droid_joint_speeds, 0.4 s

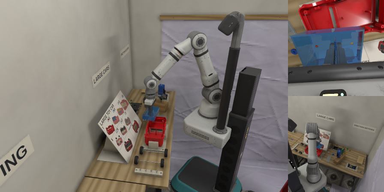R joints -53 17 118 0 44 -148, 323 359 160, 0 -1 -100, -36 93 -1, 4. Torso joints 482. Camera -390 1251 867, 58 -68 -45, -76 -64 -2

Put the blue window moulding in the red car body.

[-0.40, 0.13, 0.06, -0.01, -0.21, 0.09, 0.99, 0.000]
